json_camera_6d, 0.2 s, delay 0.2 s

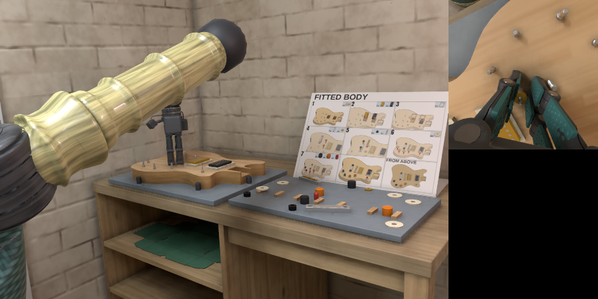R -164 30 1428, 6 98 19, -17 -17 97, 18. Camera 1257, -6 -98 -20
{"arm": {"position": [-0.164, 0.030, 1.428], "rotation": [-0.984, 0.092, -0.155, -0.169, -0.174, 0.970], "gripper": 0.018}}

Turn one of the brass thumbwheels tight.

{"arm": {"position": [-0.160, 0.028, 1.439], "rotation": [-0.757, -0.079, 0.649, 0.651, -0.184, 0.736], "gripper": 0.016}}
